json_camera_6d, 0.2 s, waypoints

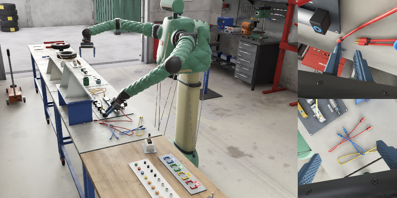R -557 -391 2685, 2 100 6, -99 3 -11, 110. L -320 105 2269, -70 69 17, 32 52 -79, 26. Base. Camera 1866, 2 -92 -38
{"right": {"position": [-0.557, -0.391, 2.685], "rotation": [0.110, 0.062, -0.992, -0.994, 0.027, -0.109], "gripper": 0.110}, "left": {"position": [-0.320, 0.105, 2.269], "rotation": [0.640, 0.502, 0.582, 0.317, 0.517, -0.795], "gripper": 0.026}, "base": [0.000, 0.000, 0.000]}

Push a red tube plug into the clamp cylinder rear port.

{"right": {"position": [-0.557, -0.391, 2.685], "rotation": [0.110, 0.062, -0.992, -0.994, 0.027, -0.109], "gripper": 0.110}, "left": {"position": [-0.323, 0.112, 2.271], "rotation": [0.644, 0.519, 0.562, 0.282, 0.522, -0.805], "gripper": 0.026}, "base": [0.000, 0.000, 0.000]}
